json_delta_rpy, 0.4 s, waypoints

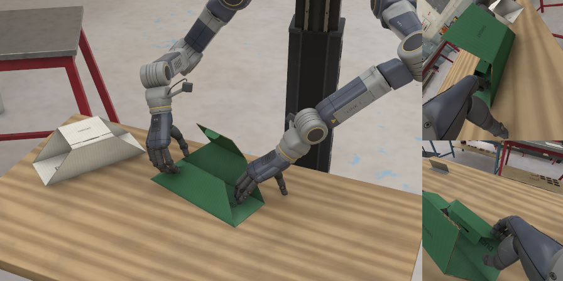R 434 -286 58, -10 44 -89, 97 -16 -19, 48, tips 15 16 124, 21 80 125, 4 79 125, -13 79 122, -28 81 109. L 468 -59 16, 0 1 -100, -32 95 1, 96, tips 15 12 123, 22 -106 124, 4 -107 125, -13 -107 122, -28 -104 102. Base. Camera 1753 166 1071, -80 -22 -56, -25 97 -2

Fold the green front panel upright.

{"right": {"position": {"x": 24.8, "y": -15.0, "z": 3.2}, "rotation": {"roll": 1.2, "pitch": 0.6, "yaw": -2.1}, "grip": 0.40, "thumb": {"thumb_x": 0.3, "thumb_y": 7.4, "thumb_z": -0.3}, "index": {"index_x": 0.0, "index_y": -6.1, "index_z": 0.0}, "middle": {"middle_x": 0.0, "middle_y": -4.4, "middle_z": 0.1}, "ring": {"ring_x": 0.0, "ring_y": -7.0, "ring_z": 0.0}, "little": {"little_x": 0.0, "little_y": -7.0, "little_z": 0.0}}, "left": {"position": {"x": -0.9, "y": 4.5, "z": -11.6}, "rotation": {"roll": 2.8, "pitch": 1.4, "yaw": 0.3}, "thumb": {"thumb_x": 0.0, "thumb_y": 0.2, "thumb_z": 0.4}, "index": {"index_x": -0.1, "index_y": 0.1, "index_z": 0.0}, "middle": {"middle_x": -2.5, "middle_y": 3.1, "middle_z": 2.1}, "ring": {"ring_x": 0.1, "ring_y": 0.0, "ring_z": 0.0}, "little": {"little_x": 0.2, "little_y": -0.4, "little_z": 0.0}}, "base": {"forward": 0.2, "left": 0.1, "turn_left": 0.0}}
